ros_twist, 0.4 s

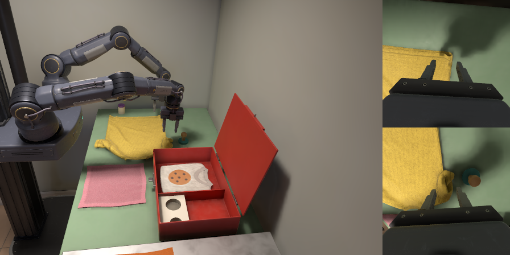R 605 12 90, -7 0 -100, 100 0 -7, 50. L 573 296 55, -7 0 -100, 100 0 -7, 51. Base. Camera 463 -1174 815, 18 84 -51, 98 -16 7

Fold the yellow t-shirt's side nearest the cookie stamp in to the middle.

right_twist: {linear: {x: 0.005, y: 0.011, z: -0.008}, angular: {x: -0.01, y: -0.03, z: 0.00}}
right_gripper: {position: 0.044}
left_twist: {linear: {x: -0.001, y: -0.002, z: -0.005}, angular: {x: 0.00, y: 0.00, z: 0.00}}
left_gripper: {position: 0.051}
cmd_vel: {linear: {x: 0.000, y: 0.000}, angular: {z: 0.000}}
